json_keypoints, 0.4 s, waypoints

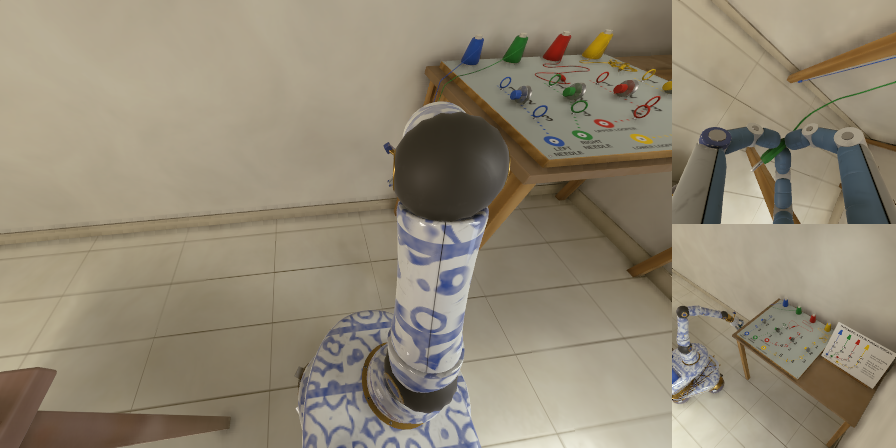R 565 -146 572, 49 -20 -85, 6 -96 26, 9, tips 0 -13 132, 9 5 131, -13 6 132. Base. Head -7 51. Camera 15 142 1083, 62 -7 -78, -11 -99 0
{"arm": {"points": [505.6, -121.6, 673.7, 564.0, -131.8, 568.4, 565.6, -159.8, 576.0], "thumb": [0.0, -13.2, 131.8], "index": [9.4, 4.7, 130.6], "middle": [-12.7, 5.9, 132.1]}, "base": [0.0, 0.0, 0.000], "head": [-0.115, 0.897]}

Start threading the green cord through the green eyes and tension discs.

{"arm": {"points": [505.2, -121.8, 780.0, 563.8, -136.4, 675.8, 564.9, -155.6, 681.1], "thumb": [0.0, -11.0, 130.7], "index": [6.6, 3.2, 128.5], "middle": [-10.0, 2.9, 130.0]}, "base": [0.0, 0.1, 0.000]}
